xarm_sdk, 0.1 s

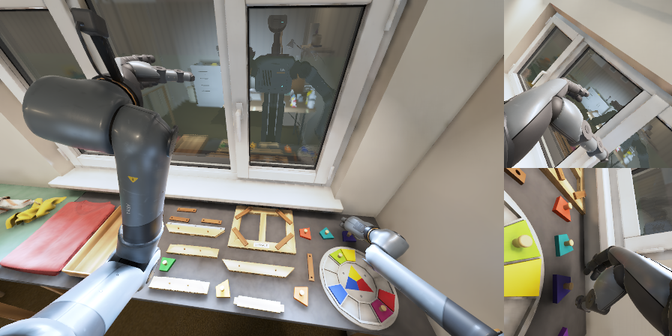R 546 -446 79, 37 -43 -82, 78 63 2, 43, tips 17 17 123, 26 77 125, 6 76 124, -13 40 67. L 543 183 705, 85 -52 -7, -52 -85 -10, 96, tips 17 13 122, 29 -106 123, 6 -107 125, -18 -107 121. Base. Camera 136 0 770, 78 1 -63, 1 -100 0
right.set_servo_cartesian([545.9, -445.6, 78.5, 178.6, 34.8, 128.0])
right.set_gripper_position(378)
right.move_thumb(17.0, 17.0, 123.2)
right.move_index(26.2, 76.6, 124.5)
right.move_middle(5.6, 75.8, 123.9)
right.move_ring(-13.1, 40.3, 66.7)
left.set_servo_cartesian([543.5, 183.0, 704.9, -127.6, -82.9, -83.7])
left.set_gripper_position(850)
left.move_thumb(16.9, 12.7, 121.9)
left.move_index(29.1, -106.1, 123.4)
left.move_middle(5.6, -107.0, 124.6)
left.move_ring(-18.0, -107.0, 121.0)
base.move(0.0, 0.0, 0.0)

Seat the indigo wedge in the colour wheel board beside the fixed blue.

right.set_servo_cartesian([547.0, -446.7, 67.3, 178.4, 34.8, 127.8])
right.set_gripper_position(353)
right.move_thumb(17.0, 19.0, 123.2)
right.move_index(26.2, 74.6, 124.5)
right.move_middle(5.6, 73.8, 123.9)
right.move_ring(-13.3, 40.4, 66.0)
left.set_servo_cartesian([543.7, 183.1, 704.7, -127.5, -83.0, -83.9])
